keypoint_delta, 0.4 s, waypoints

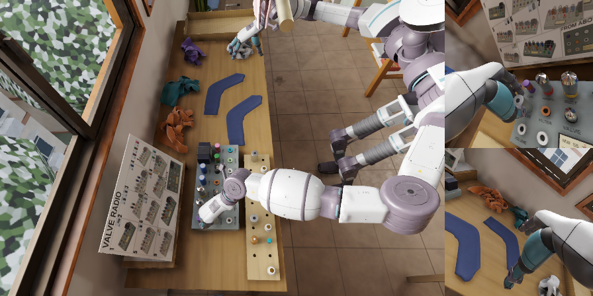R 66 815 1033, 0 100 0, -100 0 -4, 119, tips 21 -14 152, 30 130 154, 6 130 155. L -105 957 248, 0 100 0, 81 0 58, 25, tips 21 -34 153, 34 -79 154, 9 -79 154. Base. Camera 1867, -6 86 51, 100 7 0

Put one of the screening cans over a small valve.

R500500500i500500500m500500500 L502495500507501505493501495t500506500i500494500m500493500 B500500500
